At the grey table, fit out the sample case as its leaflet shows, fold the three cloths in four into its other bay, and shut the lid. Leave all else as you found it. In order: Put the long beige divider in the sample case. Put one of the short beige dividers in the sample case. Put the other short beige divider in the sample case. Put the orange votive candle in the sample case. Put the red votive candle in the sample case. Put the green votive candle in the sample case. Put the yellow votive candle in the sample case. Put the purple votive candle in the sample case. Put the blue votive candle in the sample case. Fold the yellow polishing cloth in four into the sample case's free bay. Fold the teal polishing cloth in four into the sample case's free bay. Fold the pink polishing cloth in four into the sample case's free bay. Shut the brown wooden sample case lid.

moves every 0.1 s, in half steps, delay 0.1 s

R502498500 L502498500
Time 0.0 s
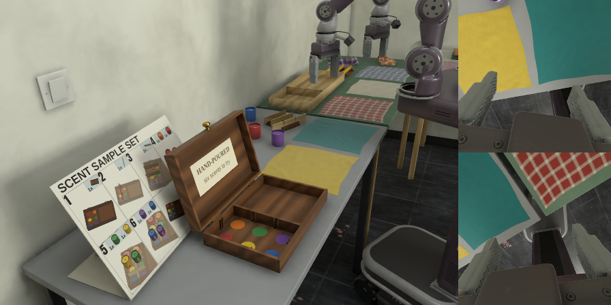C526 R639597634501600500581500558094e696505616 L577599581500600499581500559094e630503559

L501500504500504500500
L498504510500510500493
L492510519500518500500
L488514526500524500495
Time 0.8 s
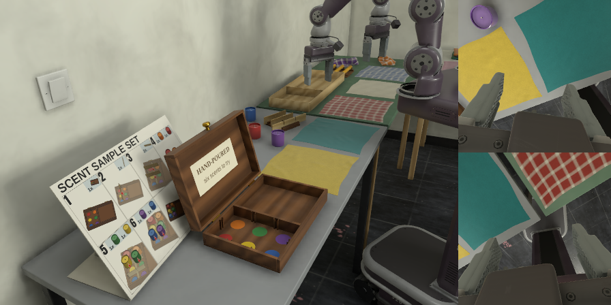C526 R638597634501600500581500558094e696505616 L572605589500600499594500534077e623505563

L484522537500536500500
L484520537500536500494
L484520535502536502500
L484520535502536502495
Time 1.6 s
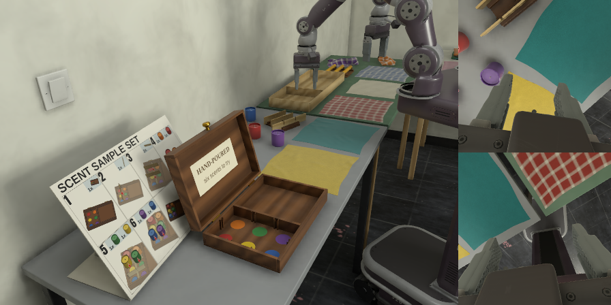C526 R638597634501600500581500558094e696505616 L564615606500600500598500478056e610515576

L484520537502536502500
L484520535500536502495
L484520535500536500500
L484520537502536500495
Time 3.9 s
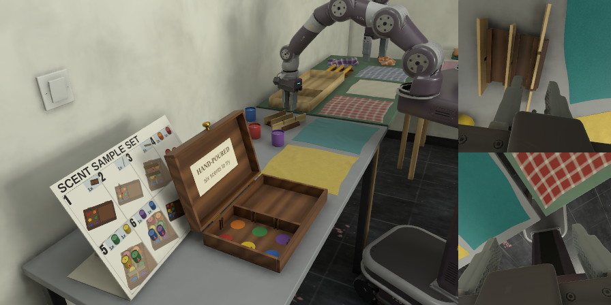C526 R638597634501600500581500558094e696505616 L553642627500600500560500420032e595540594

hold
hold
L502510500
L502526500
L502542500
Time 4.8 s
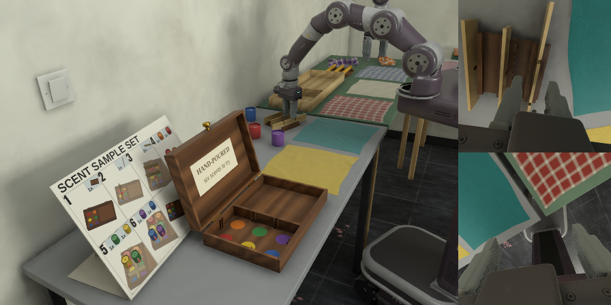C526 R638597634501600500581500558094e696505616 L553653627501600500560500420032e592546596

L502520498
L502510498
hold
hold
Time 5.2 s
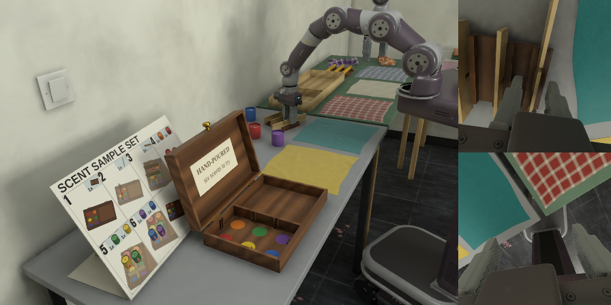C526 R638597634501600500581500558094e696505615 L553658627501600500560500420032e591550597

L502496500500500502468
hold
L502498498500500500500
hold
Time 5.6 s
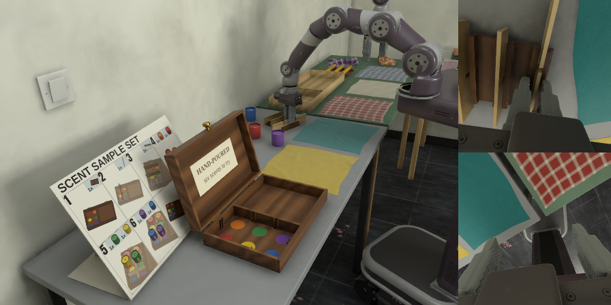C526 R638597634501600500581500558094e696505615 L553658627500600500560500420003e592550597

hold
hold
R511500504500494500497 L504484501
R522504513500486500491 L504466501
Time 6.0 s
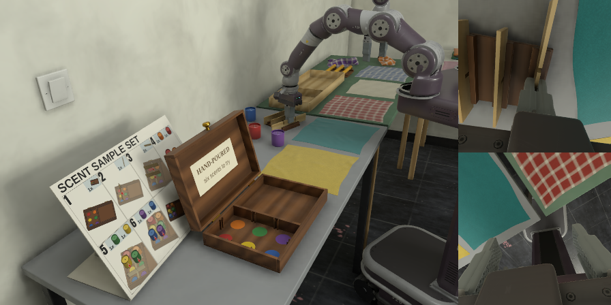C526 R639597635501600500580500560091e696505616 L553657627500600500560500420003e592549597

R532506521500480500500 L502442500
R539506529500474500492 L505430495500498500500
R546506534502468500500 L512426482500490500500
R549508537502466500492 L520436465500482500500
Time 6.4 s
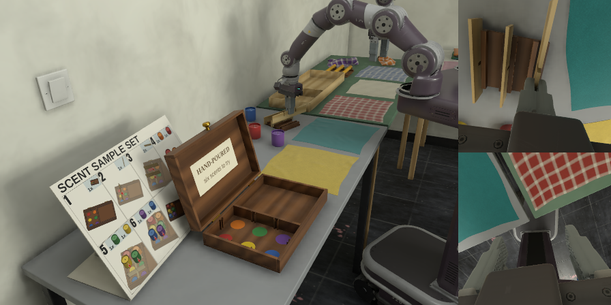C526 R645598639501600499570500571077e699504616 L553646626500600501561501421003e594543595

R551510538500466500500 L527460451498472500500
R551510540500466500493 L533482440498466498500
R549510539502464500500 L535494434498464498500
R549508539502464500492 L535496434500464500500
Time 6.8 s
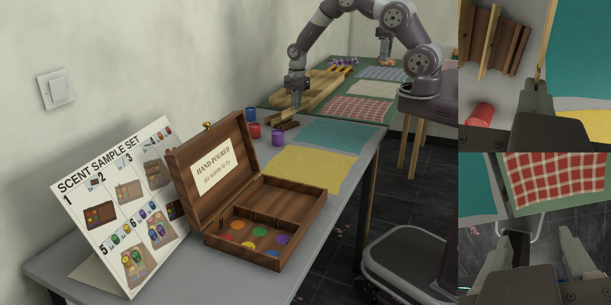C526 R656601649500600499547501588062e705503618 L560639614500600501578500437003e599530586

R551508538502464498500 L535496434500464500500
R551510540502466498492 L537496434498464500500
R551510540502466498500 L537494434498462500500
R549508539500464498493 L537496434498462500500
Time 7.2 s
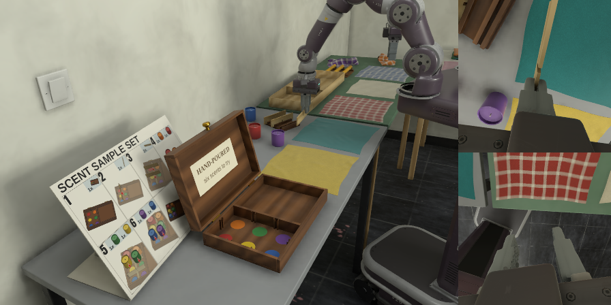C526 R665603656500600500526500596046e707503620 L566638602500600500590501457003e602525581

R549508537500464500500 L534496436498464498500
R547510537502466500494 L534496438498466498500
R544510534502470498500 L531496441500468500500
R539512529502474498500 L527496449500472500500
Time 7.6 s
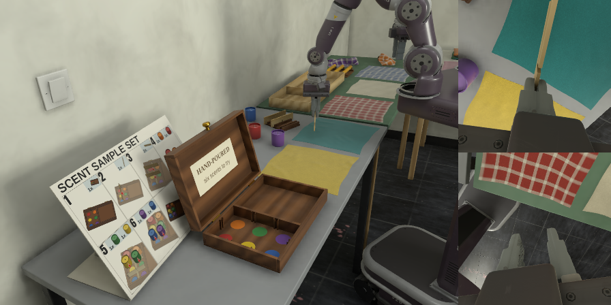C526 R675605664499600499501501600033e710503622 L574637589500600500598500482003e605520574

R526522520502482498500 L524496456498476500500
R516534512500490500500 L520496463498480500500
R507534506500496500500 L514496472500486500500
R504528501 L510498482500490500500
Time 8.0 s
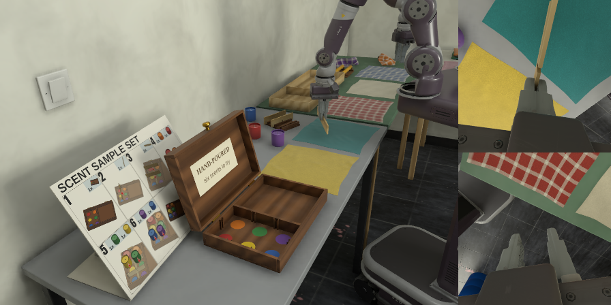C526 R679611668500600499490501599033e709504626 L578637581500600500600500498003e608518569

R502514498 L506498489
hold
L502498498
hold
hold
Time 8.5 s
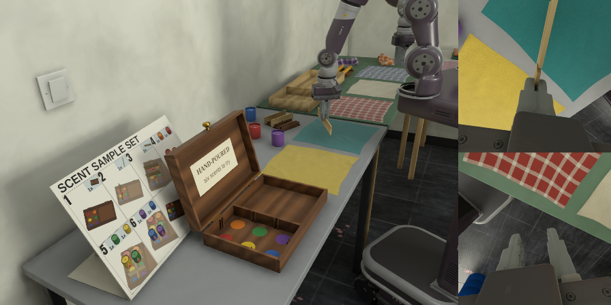C526 R680613668500600500490500599033e708506628 L579637579500600500600500501003e608517567

hold
hold
R502498498
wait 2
B500502501
B499508504
B498517510
B496527515
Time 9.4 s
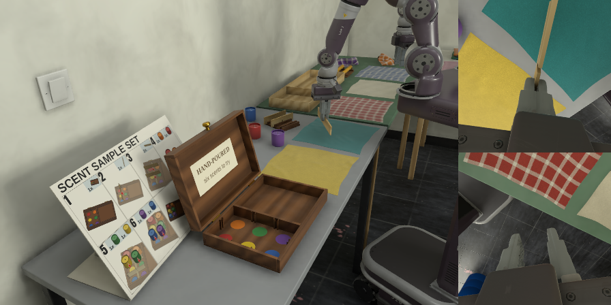C526 R679613667500600499489501599033e707506628 L578637578500600500600500502003e607517566

B495536520
B494544524
B493551528
B491557532
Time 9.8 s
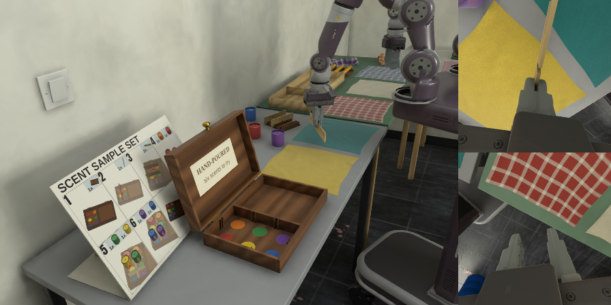C526 R663613656500600499484500599033e693506618 L568637561500600500600500507003e597517551

B490563535
B490567537
B489569538
B489571539
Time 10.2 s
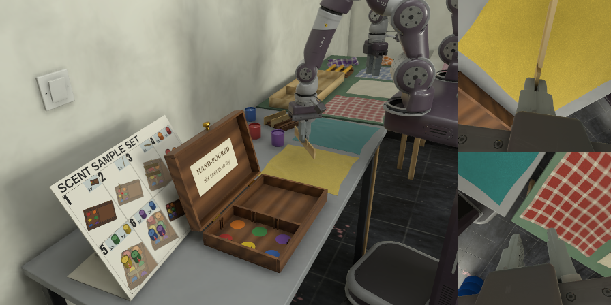C526 R632613630500600500473500596033e664506593 L548637526500600500598500519003e577517515

B489571539
B489570539
B489567538
B490564536
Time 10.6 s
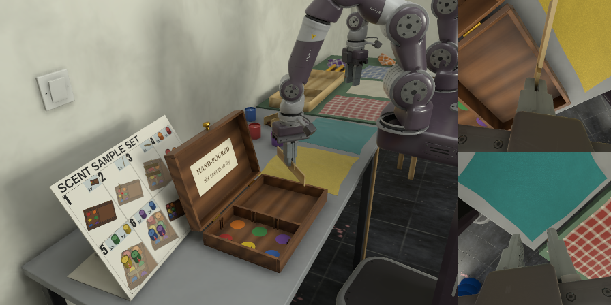C526 R604613601500600500462500592033e640506568 L533637487500600500595500530003e563517480

B491559533
B492554530
B493547526
B495539521
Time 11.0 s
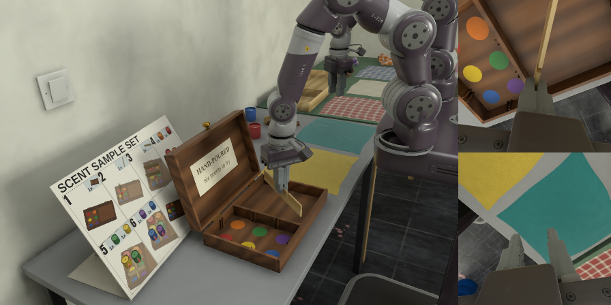C526 R584613575500600500453500588033e624506547 L524637455500600500592500539003e555517453

B496530517
B497521512
B498512507
hold
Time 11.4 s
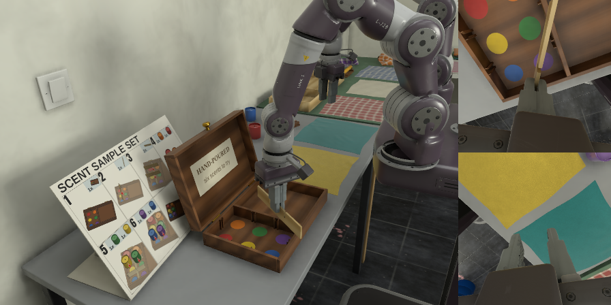C526 R576613562500600500450500586033e618506539 L521637440500600500591500542003e553517442

hold
hold
hold
hold
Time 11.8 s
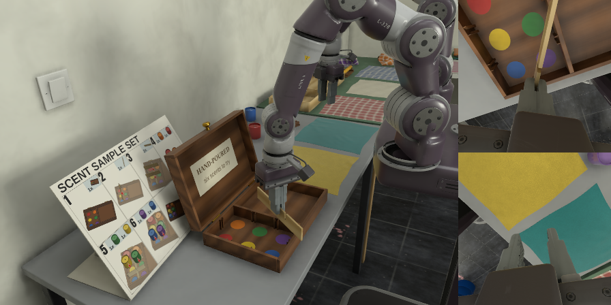C526 R576613562500600499449500586033e618506538 L521637439500600500590500543003e552517441

hold
hold
hold
L497500503500494500500
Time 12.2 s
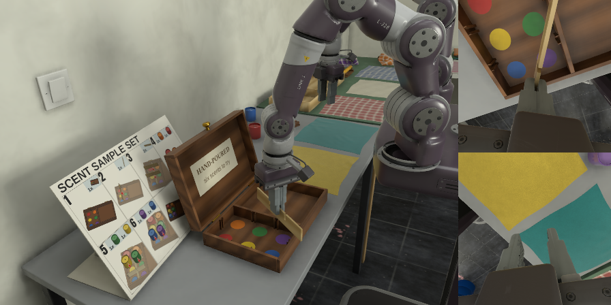C526 R575613561500600500449500586033e618506537 L521637439500600500590500543003e552517440

L491502504500486500500
L482504506500480500500
L476506509500474500500
L471508510500468502500
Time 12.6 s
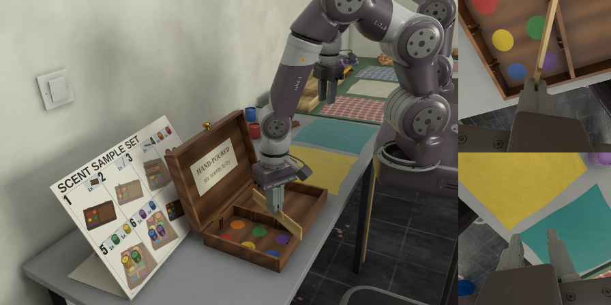C526 R575613561500600500449500586033e618506537 L518638440500600500585500553003e550519441

L471510510500466502500
L471510512502466500500
L471508512502466500500
L473506511500468500500
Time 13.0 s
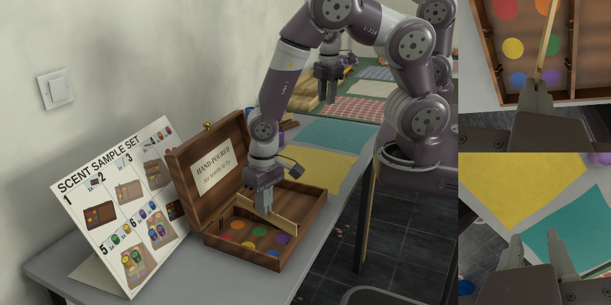C526 R575613561500600500449500586033e618506537 L511640442500600500570500572003e545522443

L478506508500472500500
L482508506500478502500
L485510505500482502500
L493514505500488500500
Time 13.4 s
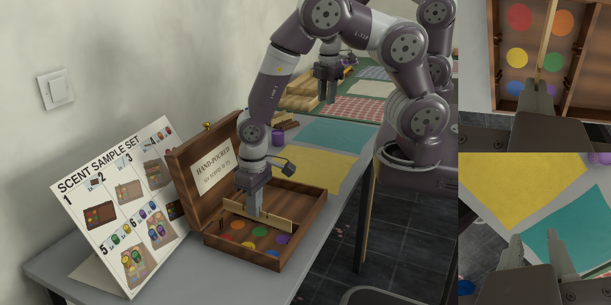C526 R575613561500600500449500586033e618506537 L507642444500600500556500583003e542524443

L498518502
L502512500
hold
L502498500
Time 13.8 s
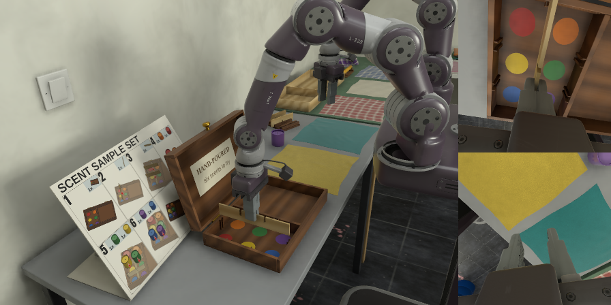C526 R575613561500600500449500586033e618506537 L505645444500600500551500586003e540527444

hold
L502500500
L502504500
L504512501
L503516503
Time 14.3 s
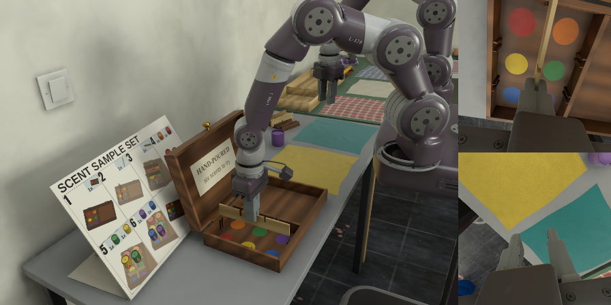C526 R575613561500600500449500586033e618506537 L506646444500600500552500586003e539528444

L503516503
L504516501
L502516500
L502516500
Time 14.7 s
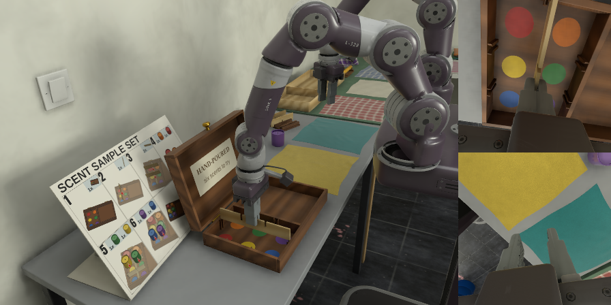C526 R575613561500600500449500586033e618506537 L506650445501600500552500586003e538530444

L502520500
L502520498
L502520498
L504520499
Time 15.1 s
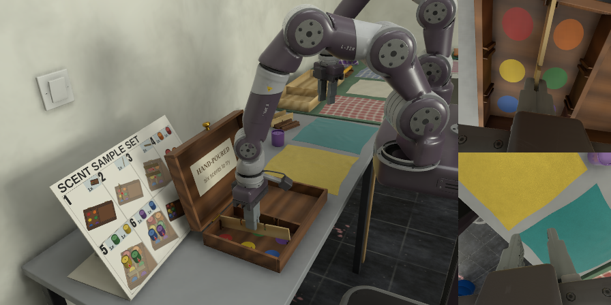C526 R575613562500600500449500586033e618506537 L506653445501600499551500586003e536533445

L504522499
L504528499
L504534499
hold
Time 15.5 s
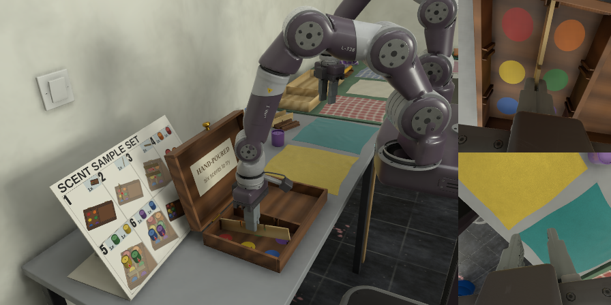C526 R576613562500600500449500586033e618505538 L506654445500600499551501586003e535534445

hold
hold
L504528499
L504520499
L502514498
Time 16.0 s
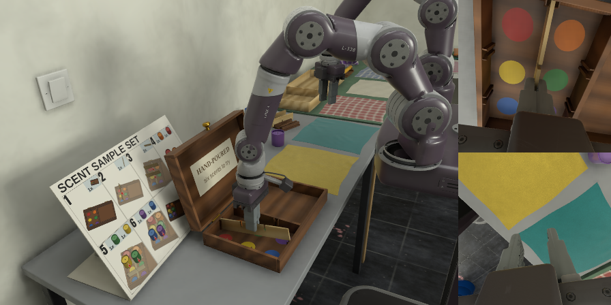C526 R576613562500600500449500586033e618506538 L506654445500600499551501586003e535534445

L502506498
L502498498502502502500
L502492500503502505500
L502488500506500510500
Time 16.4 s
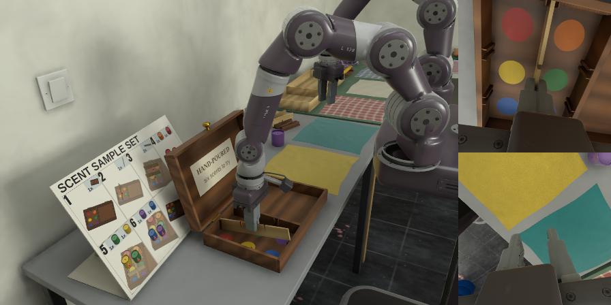C526 R575613562500600500449500586033e618506537 L506654445500600500552500585003e536533444

L502486500506500510500
L502486500506500510500
L500488500506500510500
L500490500506500510500
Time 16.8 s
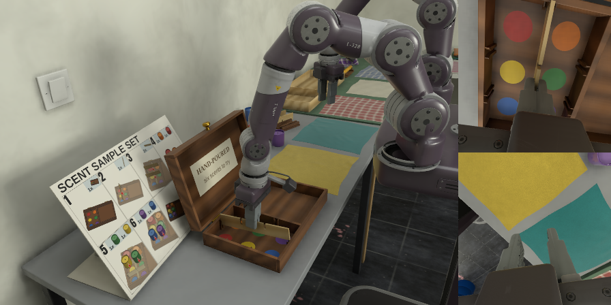C526 R576613561500600500449500586033e618506537 L505651445494600504552500585003e538531443

L500490500505500507500
L502492500503500505500
hold
hold
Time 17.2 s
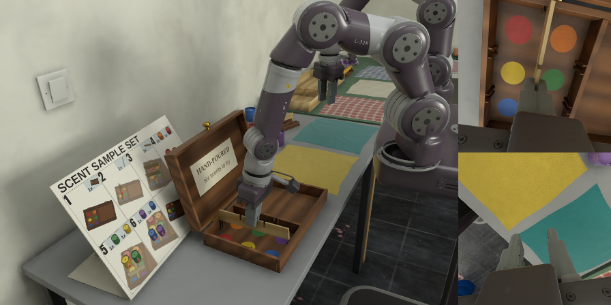C526 R576613561500600500449500586033e618506537 L505650445488599507552500585003e541529442

hold
hold
L502502500
L502506498
L502506498
